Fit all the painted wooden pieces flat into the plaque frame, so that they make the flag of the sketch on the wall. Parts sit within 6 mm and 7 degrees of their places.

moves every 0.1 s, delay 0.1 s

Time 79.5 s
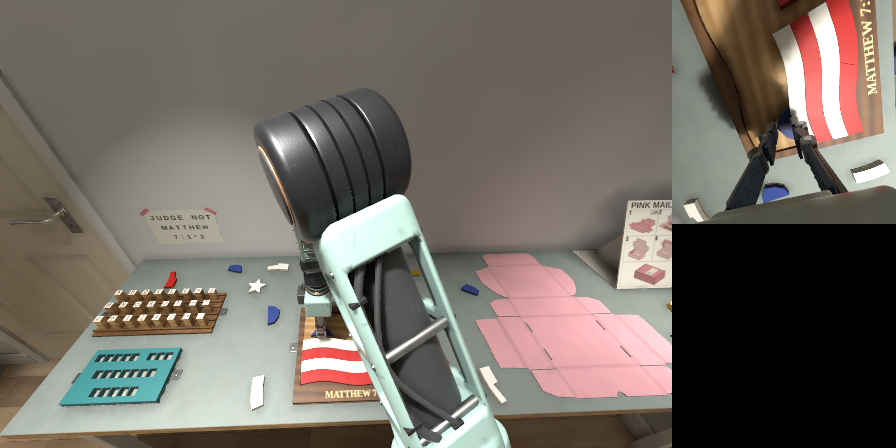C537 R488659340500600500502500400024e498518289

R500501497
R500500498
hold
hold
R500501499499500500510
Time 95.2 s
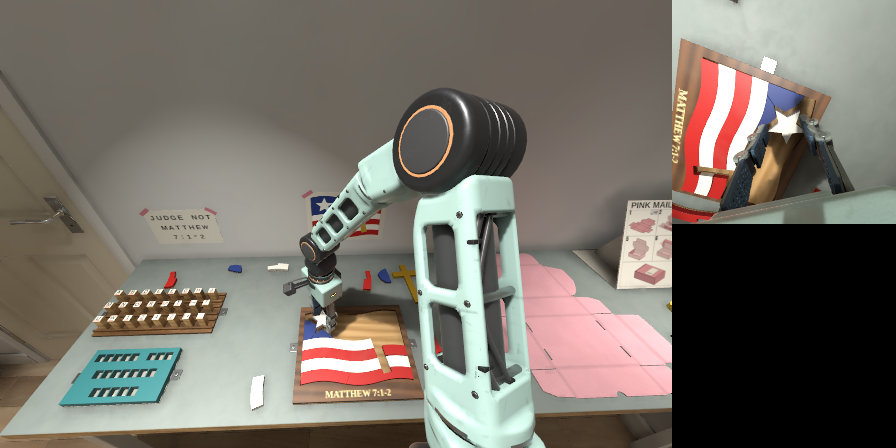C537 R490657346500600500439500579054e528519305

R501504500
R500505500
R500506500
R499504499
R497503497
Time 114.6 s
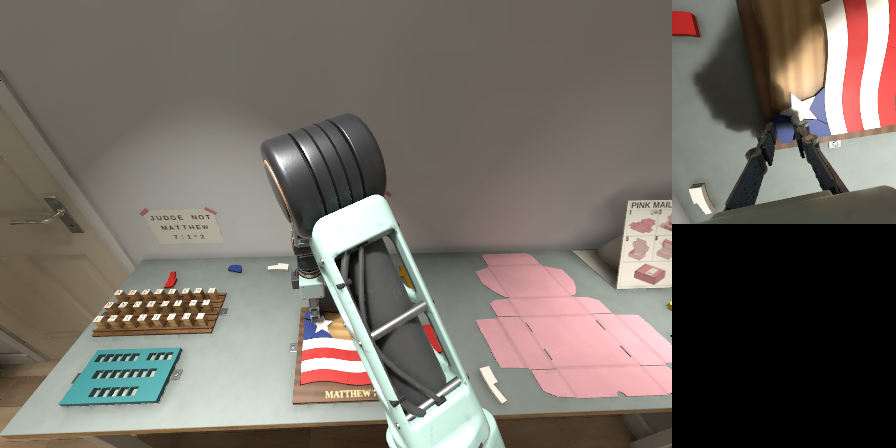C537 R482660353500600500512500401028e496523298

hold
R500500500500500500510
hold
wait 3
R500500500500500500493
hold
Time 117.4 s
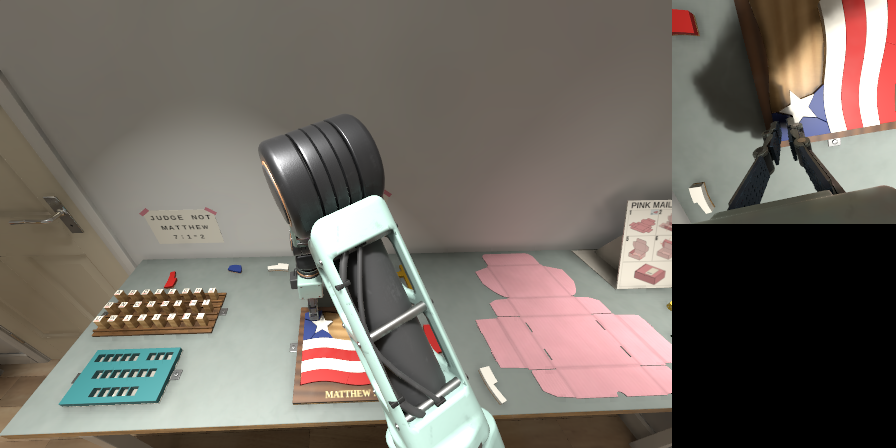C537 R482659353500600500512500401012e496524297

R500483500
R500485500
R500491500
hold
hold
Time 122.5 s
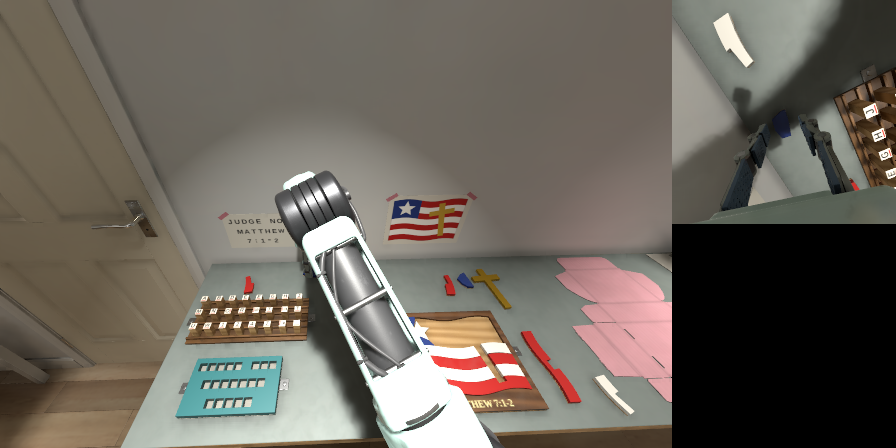C537 R476655396500600501482500402052e492547318

hold
hold
hold
R499500500
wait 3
R500507500
R499513500500499501500
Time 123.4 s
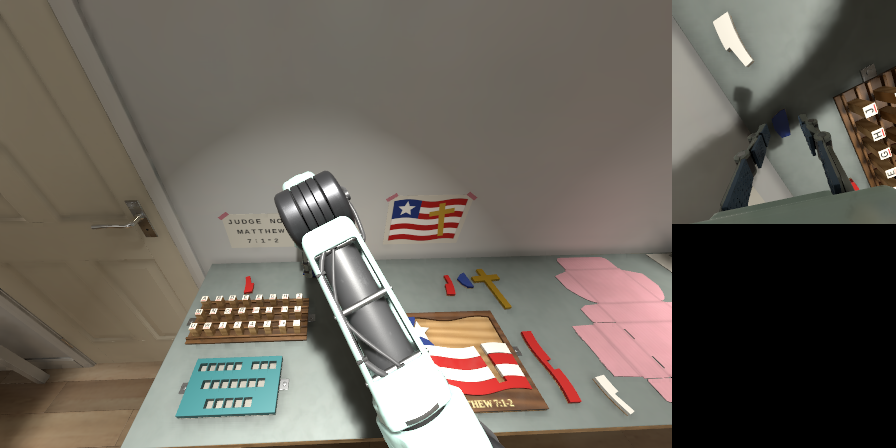C537 R475656396500600501482501402052e492547318

R499515500
R500512500
R500508500
hold
R500500500
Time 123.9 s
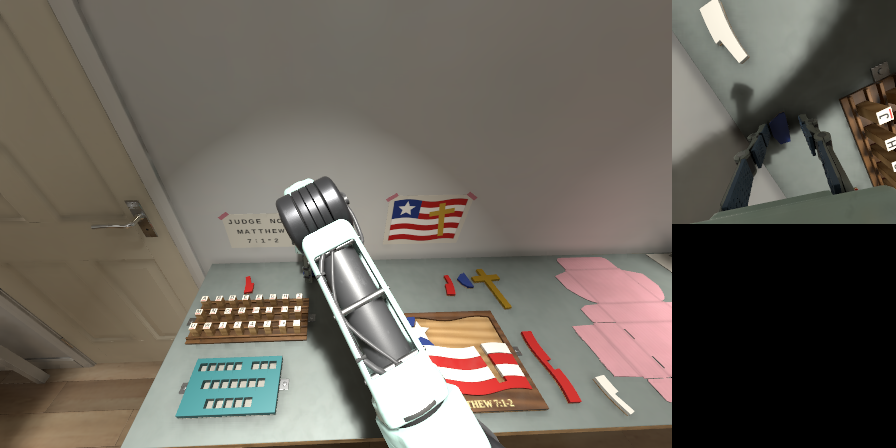C537 R475662395499600500483500401052e491550320

R500500500500500500466
hold
hold
hold
hold
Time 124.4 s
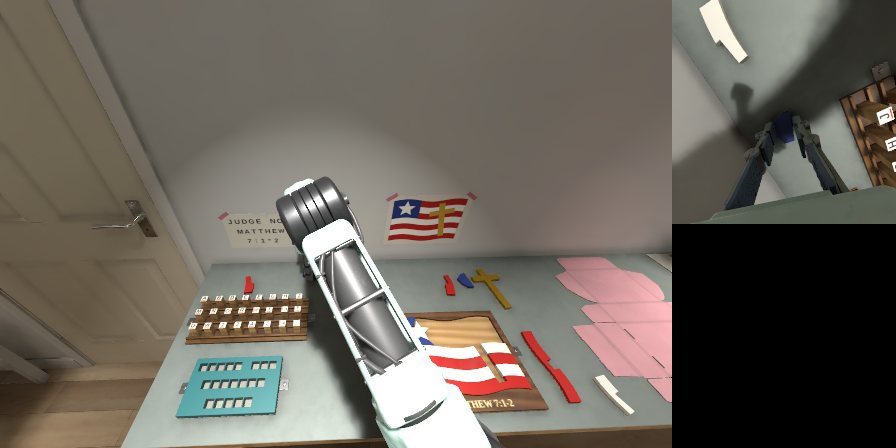C537 R475662395499600500483500401029e491550320

hold
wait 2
R500496500
R501490500500499500500
R505480497500494500500
R511472494499488500500
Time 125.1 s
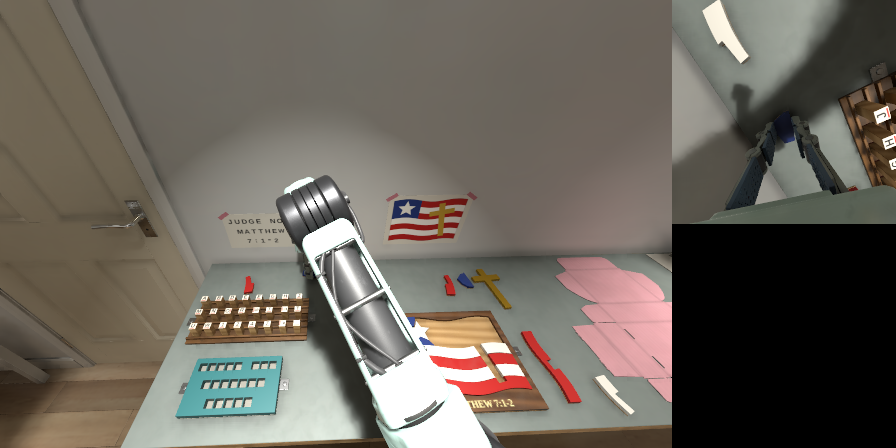C537 R475660395499600501483500401028e492549319

R521472489499478500500
R530478484499469500500
R534488481499464500500
R535495479499462499500
R536500479499460499500
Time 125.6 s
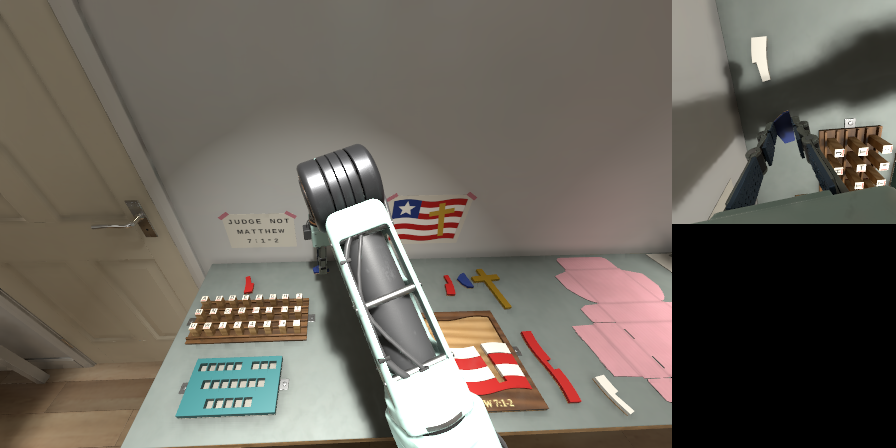C537 R488648389498600500528500404028e502535314

R536500480499460500500
R536500480499460500500
R536499480499461500500
R536499480499461500500
R536500480499461500500
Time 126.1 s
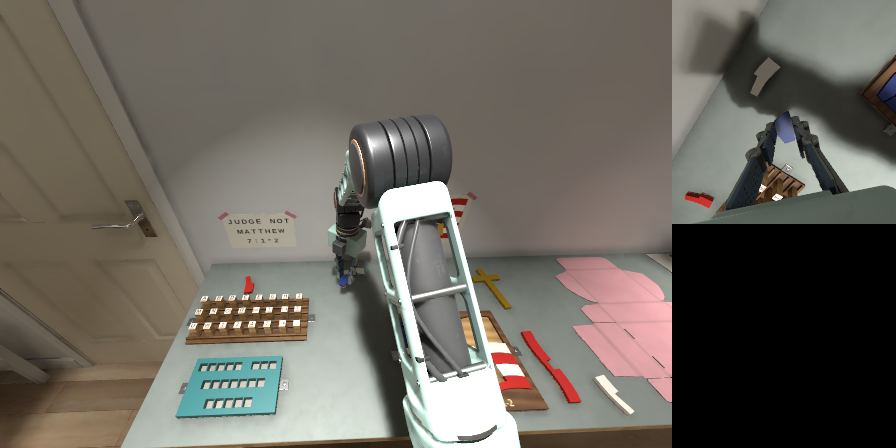C537 R508648378499600499586500449028e517524310

R536500479499460500500
R536500479499461500500
R536500480499461500500
R536499480500461500500
R536499480500460500500
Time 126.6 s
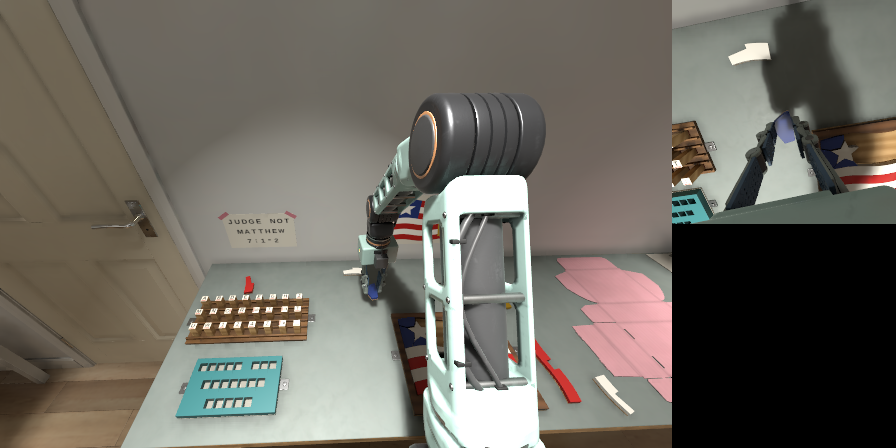C537 R528648367500600499598500520028e532518304

R536500480499461500500
R537500480499460499500
R536500480499461499500
R534499481500463500500
R532501482499465500500
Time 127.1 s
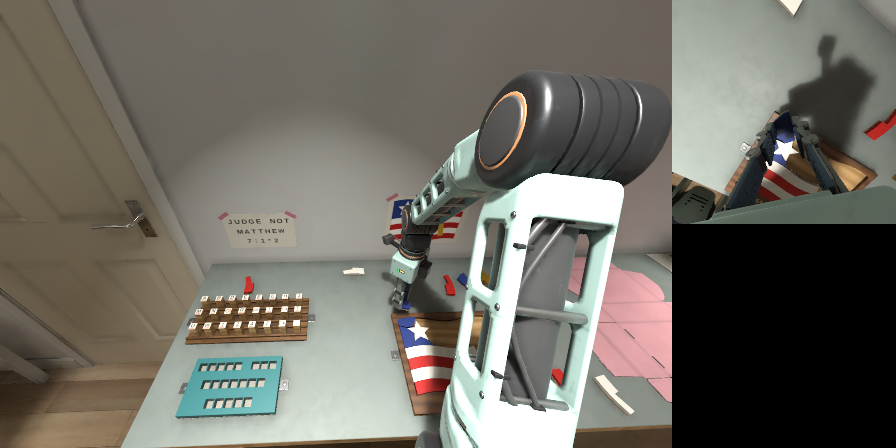C537 R548648356501600499558500581028e545514297

R527505485499470500500
R521510488500476500500
R515514492500484500500
R509516494500490500500
R504513497500494499500
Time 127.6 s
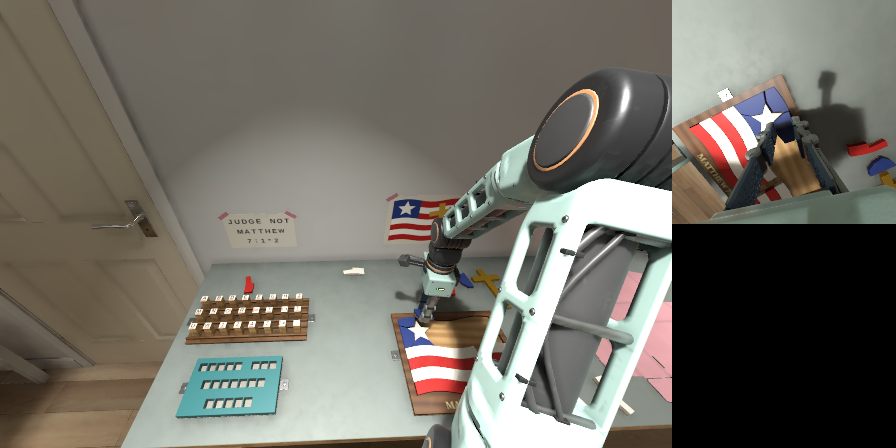C537 R562652349501600500512500599028e555515294

R502507499
R500503500500500500500
R500501500
hold
hold
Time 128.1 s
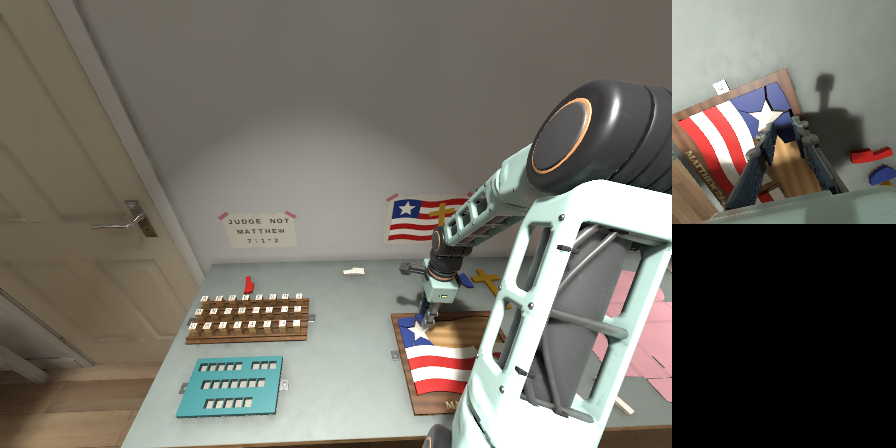C537 R563656348501600500506500600028e556516296

hold
R501501501
R503502501
R504503501500499501500
R504503501
R503504501501500501500
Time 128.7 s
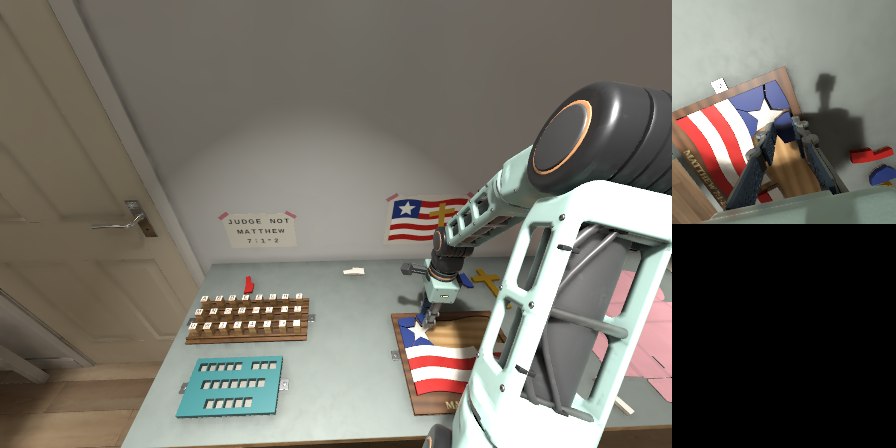C537 R564656348501600499506500600028e558517296

R501505500
R500506500
R499505500
R497503501500501500500
R496501502500502500500
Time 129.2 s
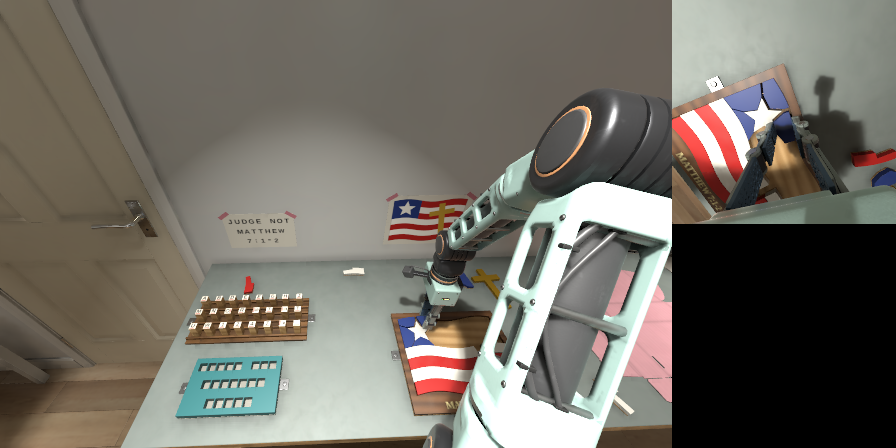C537 R564659348500600500506500600028e559518297

hold
R500501500
R501501500
hold
hold
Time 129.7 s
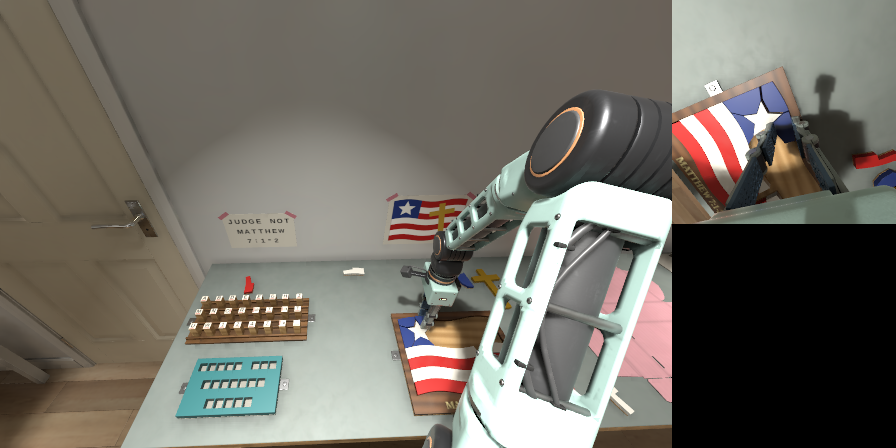C537 R564660349500600500508500600028e559518298

hold
R500500500500500500510
hold
hold
hold
hold
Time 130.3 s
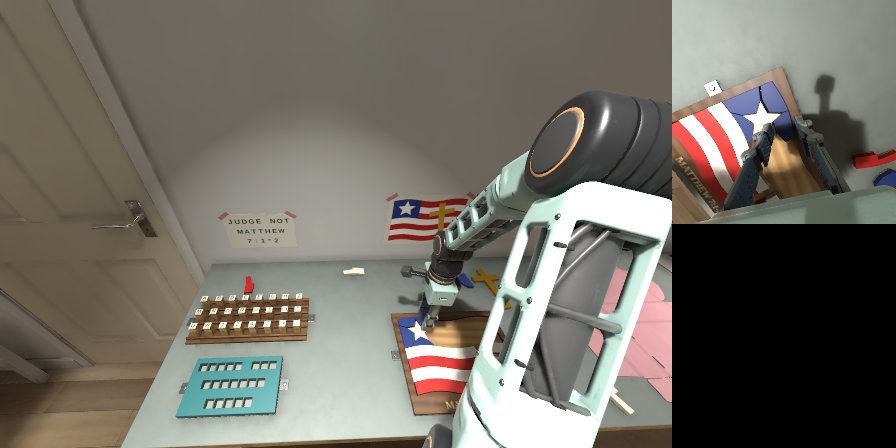C537 R564660349500600500508500600038e559519298

R500500500500500500492
hold
hold
hold
R500499500500500500481
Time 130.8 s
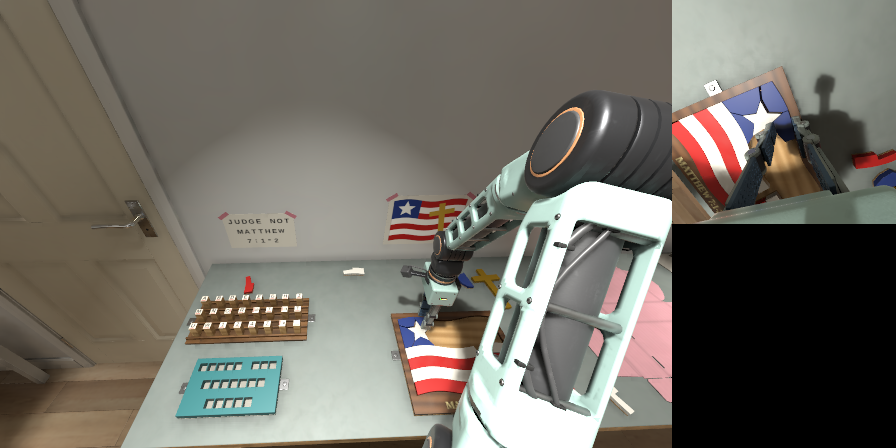C537 R564660349500600500508500600031e559519298

hold
R500501500
R499503500
R498503500500501500500
R497502499500502500500
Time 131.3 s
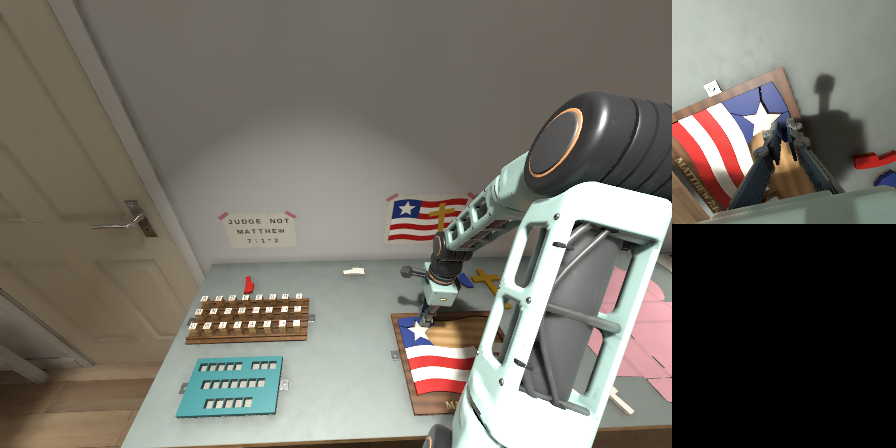C537 R563660349500600500508500600011e559519299

hold
R498501500
R499499500
R499497500
hold
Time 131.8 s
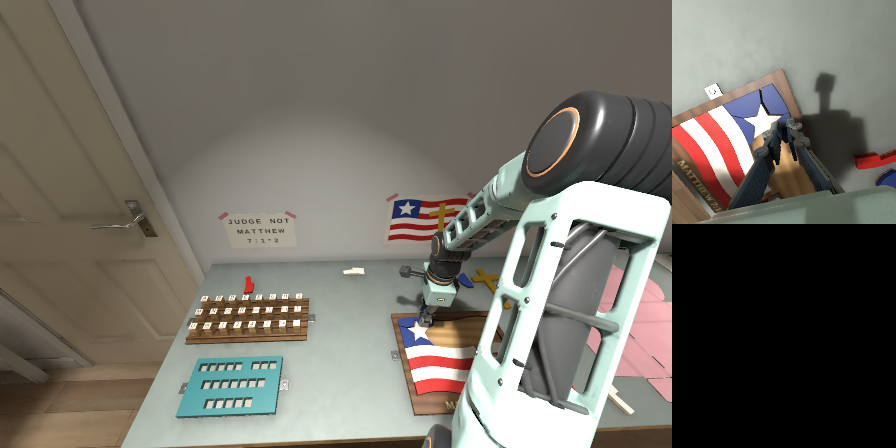C537 R563660349500600500509500600011e558519299

hold
hold
R498496501500501500531
R493490502500502500500
R478479506500506499500
R462470509500511499500
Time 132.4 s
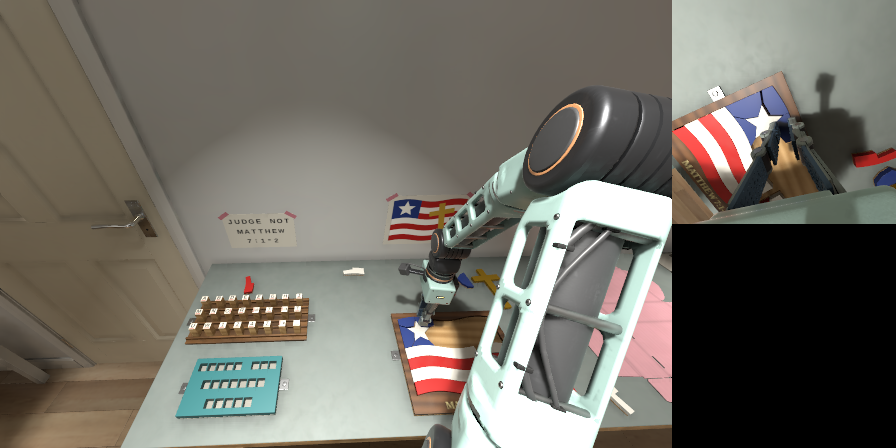C537 R561657349500600500511500599023e557517297

R449467513500514500500
R443471515499517501500
R438482515499518501500
R437492515500518500500
R438499515500517500500
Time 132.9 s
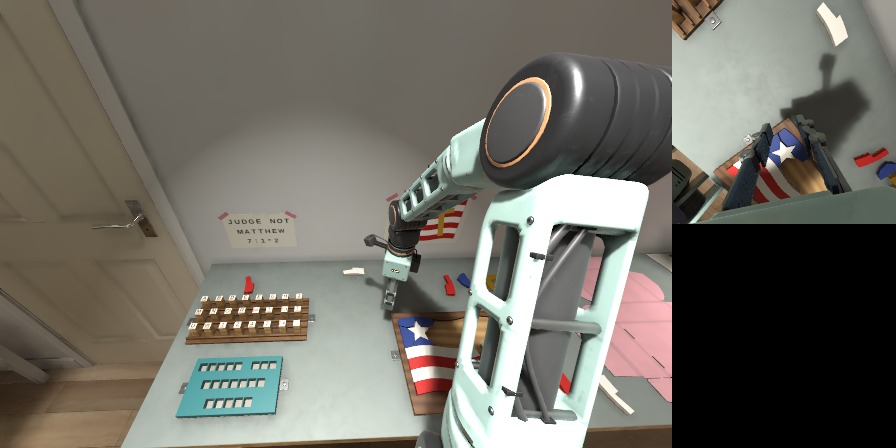C537 R534643356500600500537500593042e541512293

R439500516500517501500
R439501516500518501500
R438501515501518501500
R437501515501518501500
R438500515500518500500
